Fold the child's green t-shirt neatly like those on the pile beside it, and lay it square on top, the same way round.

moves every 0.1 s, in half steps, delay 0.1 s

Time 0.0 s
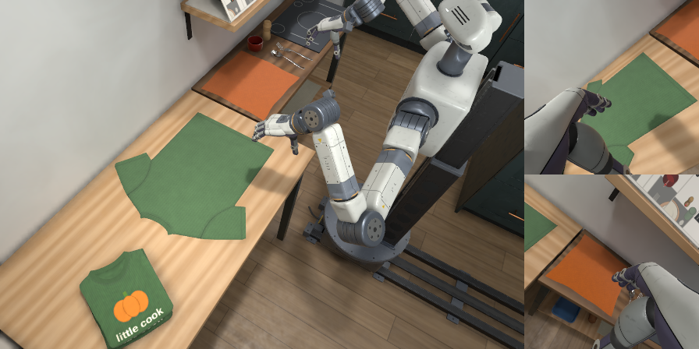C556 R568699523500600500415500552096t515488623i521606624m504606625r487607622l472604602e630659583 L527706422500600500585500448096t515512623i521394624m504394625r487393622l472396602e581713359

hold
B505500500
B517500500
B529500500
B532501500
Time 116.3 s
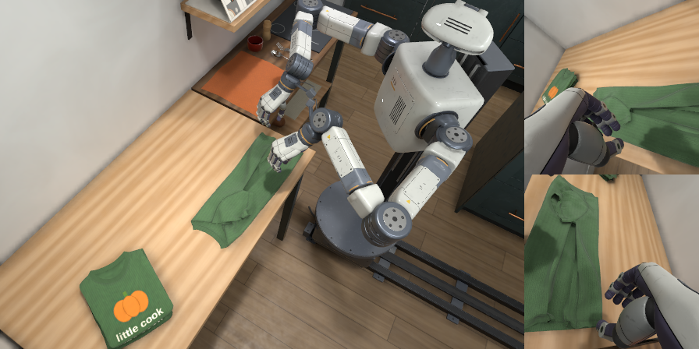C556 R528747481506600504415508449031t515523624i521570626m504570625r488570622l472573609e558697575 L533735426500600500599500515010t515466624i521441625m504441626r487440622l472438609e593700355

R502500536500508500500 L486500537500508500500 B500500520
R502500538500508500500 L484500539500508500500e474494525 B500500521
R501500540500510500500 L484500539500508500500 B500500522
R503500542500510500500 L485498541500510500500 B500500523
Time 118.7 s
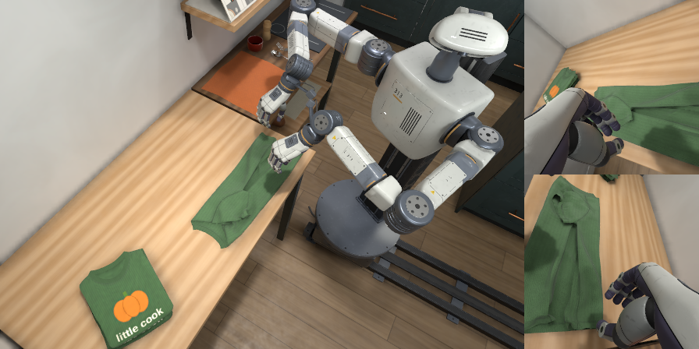C556 R528747480506600505415508448031t515523624i521570626m504570625r488570622l472573609e552698574 L533735425500600500599500516010t515466624i521441625m504441626r487440622l472438609e609699364

R500500524500506500500 L489500522500506500500e490492512 B500500513
R501500520 L493500517500504500500 B500500511
R501502516500504500500 L494502515500504500500 B500500509
R500500514 L494500515 B500500508
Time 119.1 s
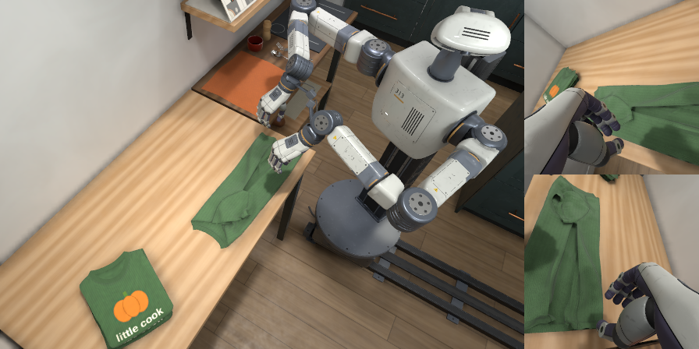C556 R528747480506600504415508448031t515523624i521570626m504570625r488570622l472573609e553696574 L533734425500600500599500516010t515466624i521441625m504441626r487440622l472438609e611698365

R500500512500502500500 L496500511500502500500 B500500506
R501500508500502500500 L497500507 B500500504
L499500504 B500500502
L498500502
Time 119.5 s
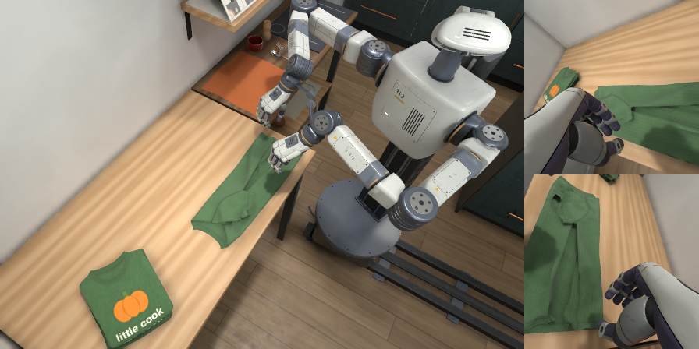C556 R529747480506600504415508448031t515523624i521570626m504570625r488570622l472573609e553696574 L533735425500600500599500516010t515466624i521441625m504441626r487440622l472438609e611698365

hold
hold
hold
R494504503498498500500t500496500i500504500m500504500r500504500l500504500 L506506511t500508500i500492500m500492499r500492500l500493500
R491510506498496500500 L514514522t500515500i500485500m500485499r500485500l501488501
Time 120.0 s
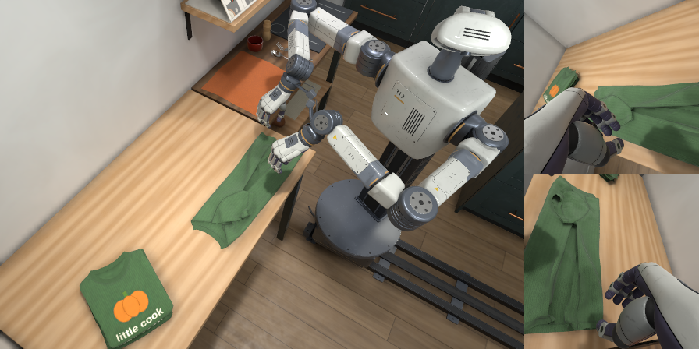C556 R528747480506600504415508448032t515523624i521570626m504570625r488570622l472573609e553696574 L533735425500600500599500516011t515466624i521441625m504440625r487440622l472438609e611698366

R485514509496494501500 L520520533502500502500m500488500l500489500
R485516507496492501500 L520522537502498502500m500493500l500492500
R483518507496492501500 L523524541502498502500
R483522507496492501500 L526528546502498502500m500499500
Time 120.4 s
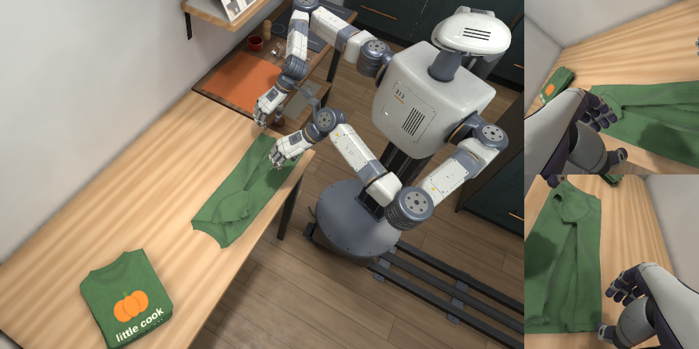C556 R525750481506600502418506443039t515520624i521574626m504574625r488574622l472576609e556696577 L538739433499600501599501517039t515480624i521426625m504427625r487425622l472424609e610702368

R483524509494492499500 L527530552504500501500
R485526507494490501500 L527534554504500501500
R487528506494490501500 L528536558e484518525
R490532504494490501500 L529538562502498502500e481520532
